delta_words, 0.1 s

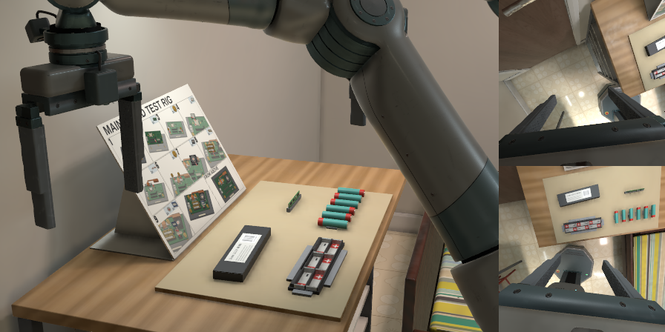R 206 275 1114, 0 100 0, 60 0 80, 102. L -194 292 764, 0 100 0, 59 0 81, 128. Base. Camera 599, 0 32 95, 100 1 0

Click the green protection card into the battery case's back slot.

R left 11 down 16 away 37 cw 7 close 25 L away 1 B500500500
